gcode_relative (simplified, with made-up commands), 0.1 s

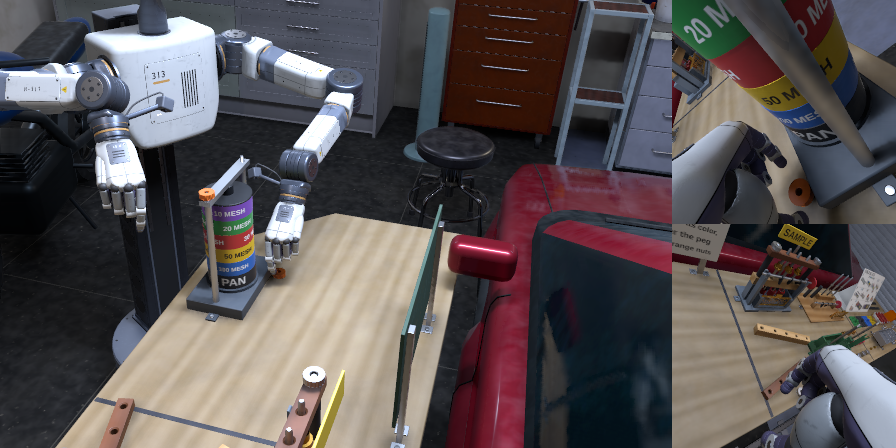R 591 -361 298, -1 0 -100, 95 -32 -1, 27, tips 15 18 124, 15 76 125, 6 44 74, -10 40 66, -22 39 60. L 577 -37 45, 0 0 -100, -52 85 0, 32, tips 15 -14 124, 15 -79 125, 6 -43 74, -10 -40 66, -21 -39 60. Base. Camera 1562 -799 917, -61 59 -53, 68 73 3

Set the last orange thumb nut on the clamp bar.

T1 G91 G1 X0.0 Y0.0 Z0.0 A0.0 B0.0 C0.0 S27.2
T2 G91 G1 X0.4 Y-0.3 Z-5.0 A0.0 B0.0 C0.0 S30.4
T2 M100 (thumb) -0.1 -3.3 0.0
T2 M100 (index) 0.0 2.6 0.0
